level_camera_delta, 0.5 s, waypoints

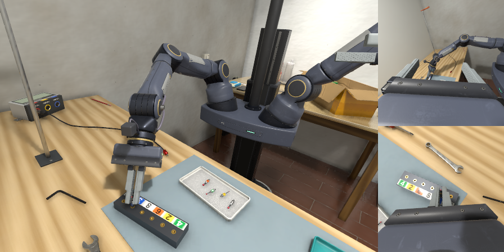R -107 358 328, -3 76 -65, -100 -1 3, 6. L 338 16 421, -95 7 30, 30 32 90, 110. Camera 405, 3 45 89, 100 -7 0

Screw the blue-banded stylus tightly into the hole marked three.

R503500499500584499499 L500500499500500500500
